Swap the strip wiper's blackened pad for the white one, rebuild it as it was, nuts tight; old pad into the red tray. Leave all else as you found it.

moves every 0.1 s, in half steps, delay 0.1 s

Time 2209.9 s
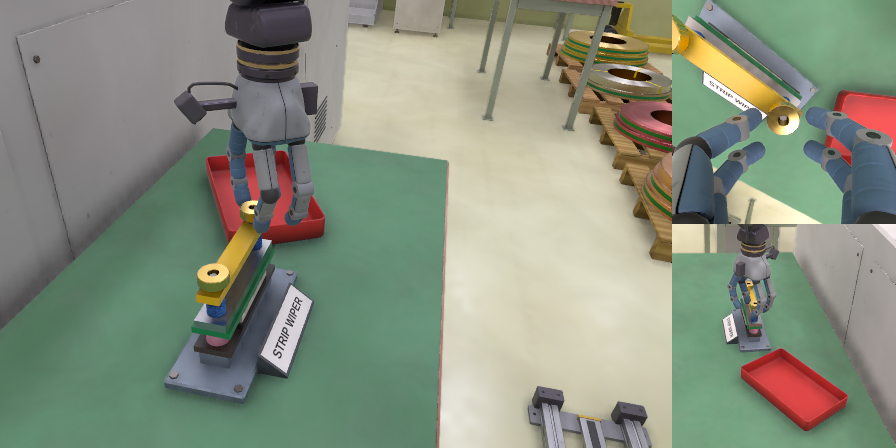C533 R488576377500600500471500596040t519472647i518528647m482527647r482473646e540455323

R498500482500616500500
R496500484500616500500
R492500485498616500500
R488500485498616500500
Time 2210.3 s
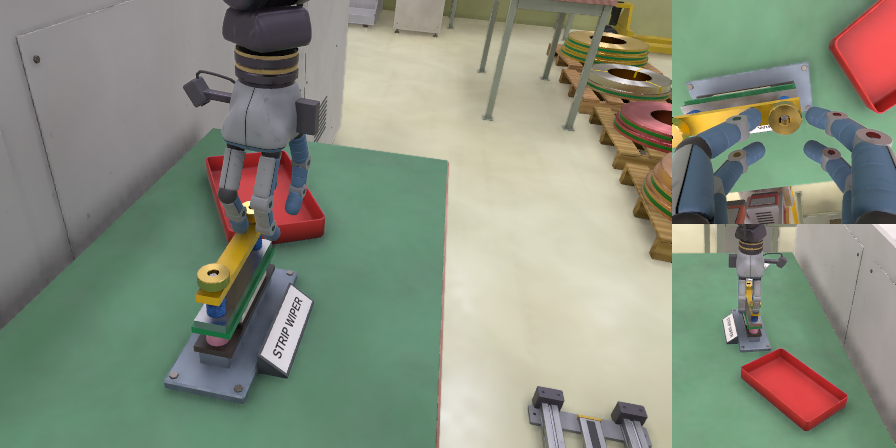C533 R487576374500600500550500587040t519472647i518528647m482527647r482473646e540455321

R486500487498616500500
R485500492500616500500
R483500496500616498500
R482500498498616498500
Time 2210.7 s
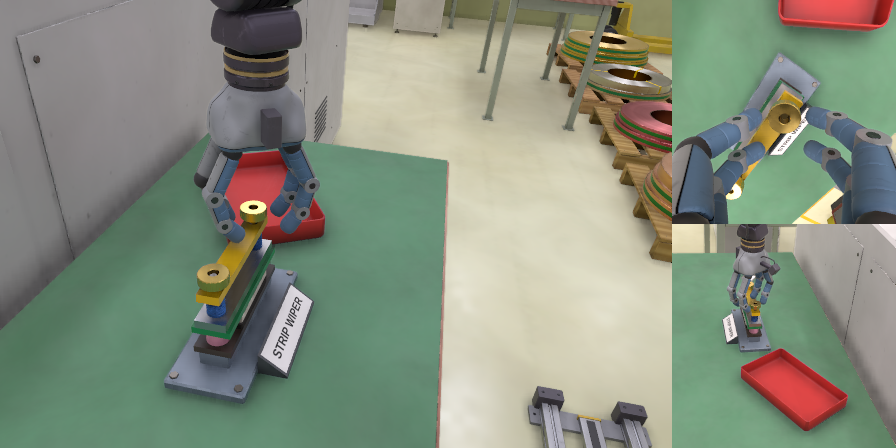C533 R484576371500600500597500524040t519472647i518528647m482527647r482473646e539455321

R482500502498616500500
R484500504500608500500
R488500503500570500500
R496500502500530500500
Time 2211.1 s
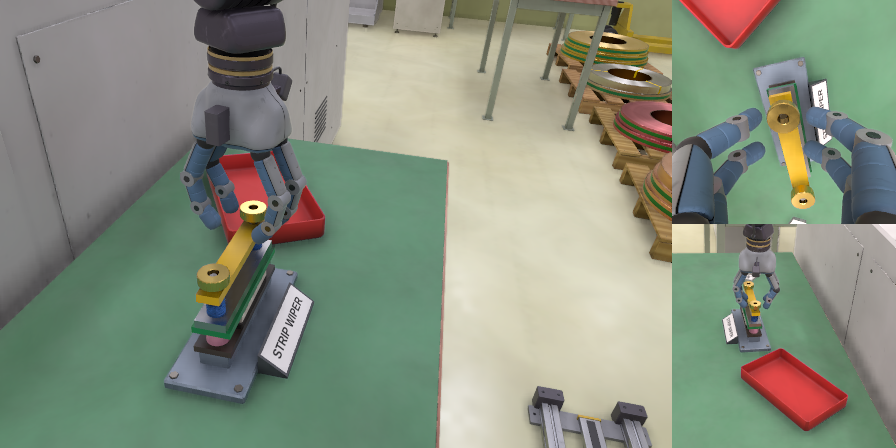C533 R481576372500600500586500450040t519472647i518528647m482527647r482473646e537456321

hold
hold
Rt500503500i500497500m500498500r500501501
Rt500506500i500494500m500495500r500504501
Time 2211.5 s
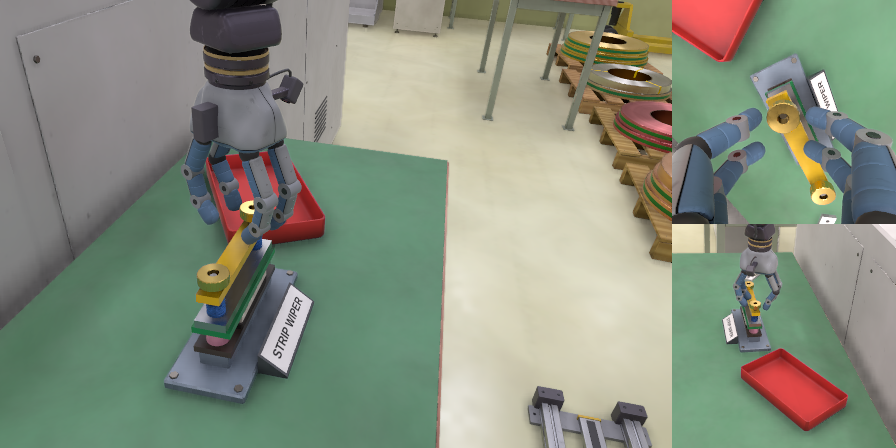C533 R481576372500600500583500444039t519473647i518528647m482527647r482472646e537456322

hold
Rt500506500i500494500m500495500r500506500
Rt500505500i500494500m500495500r500506500
Rt500502499i500498499m500499499r500503499
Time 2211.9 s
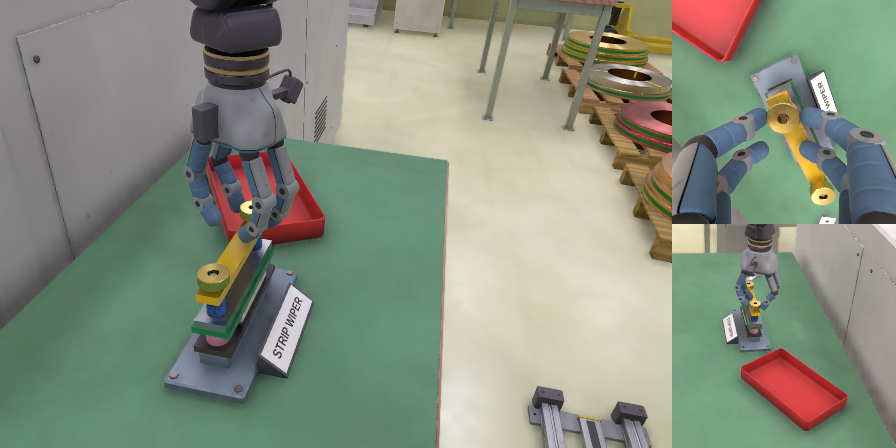C533 R481576372500600500583500445027t519479647i518522647m482522647r482478647e537456322

Rt500506497i500492497m500493497r500507497
Rt500510496i500486495m500488496r500512495
R500500500500498500500t500513496i500483494m500486495r500514495
R502500500500490500500t500512496
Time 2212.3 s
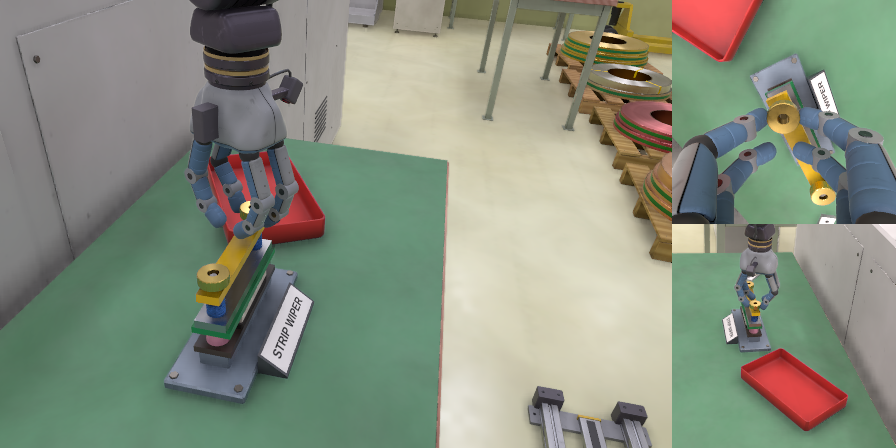C533 R481576372500600500584500445025t519480646i518520646m482511643r482489643e537456322

R504500498500480500500t500513496i500483494m500493498r500507498
R506500497500460500500m500497500r500503499
R510500497500438500500
R514500496500412500500t499511496i500485495m500499500r500501500
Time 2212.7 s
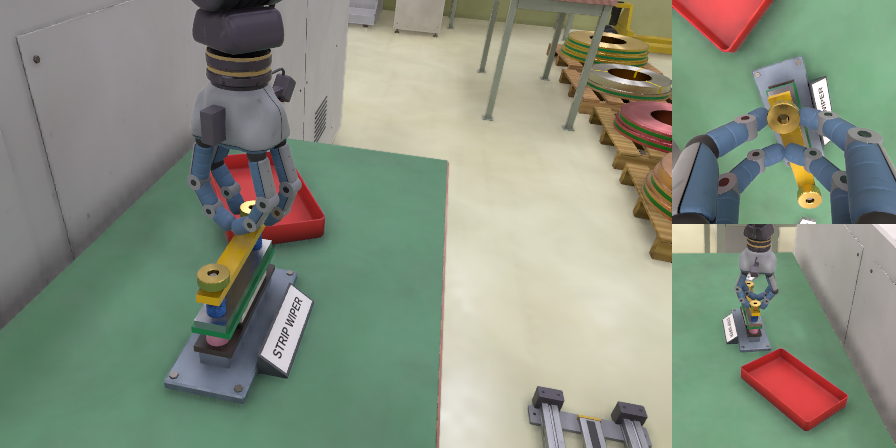C533 R482576372500600500593500463024t519480647i518520646m482507642r482493642e537456321

R516500498502394500500t499510497i500487496m500501501r500498501
R516500502502384500500t499509497i500488496m500503501r500497501
R517498504500382500500t499507498i500491498m500506502r500495502
R515498510500382500500t499506498i500492498r500495502
